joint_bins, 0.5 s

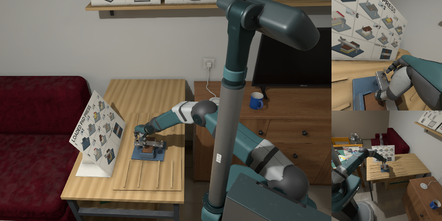R joints -81 68 67 2 9, 162 735 92, -7 12 -99, 28 95 9, 39, tips 15 9 124, 15 84 126, 6 43 74. Torso joints 756. Base. Camera -526 -1 1099, 61 48 -63, 59 -80 -4

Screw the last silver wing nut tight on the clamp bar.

124 115 141 128 128 105 128 128 128 128 128 128 128 128 128 128 128 128 128
